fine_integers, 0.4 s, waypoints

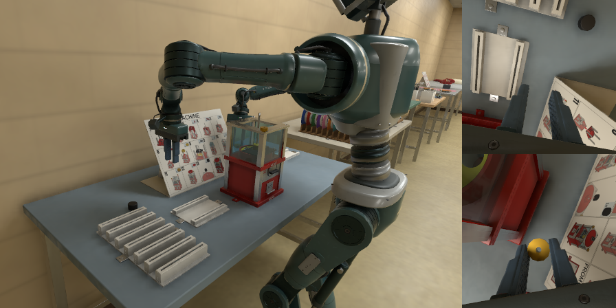R 506 -75 874, -22 35 -91, 83 56 1, 26. L 497 295 901, 0 -2 -100, 100 0 0, 26. Base. Camera -232 909 1255, 58 -74 -33, -77 -63 6
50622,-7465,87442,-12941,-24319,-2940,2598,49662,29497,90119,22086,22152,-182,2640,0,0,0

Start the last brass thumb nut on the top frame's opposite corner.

49500,-7590,100319,-13430,-24039,-3004,62,49660,29497,90122,22086,22152,-174,2640,2,0,0
